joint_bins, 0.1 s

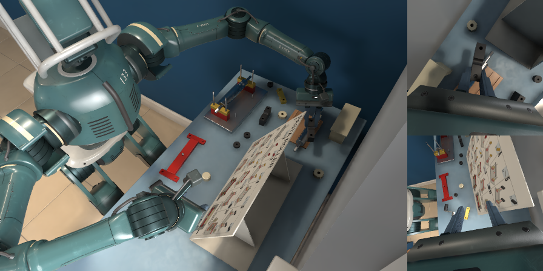R joints 102 45 -88 97 -56 75 -40, 458 -90 278, -7 57 -82, 100 5 -5, 50. L joints 88 63 -95 68 -71 68 -65, 554 427 102, 23 -29 -93, -90 -42 -9, 19. Torso joints 328. Base. Camera 698 -301 950, -40 45 -80, 81 59 -7

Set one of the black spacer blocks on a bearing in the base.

128 128 128 128 128 128 128 117 140 132 122 134 126 143 108 22 128 128 128 128
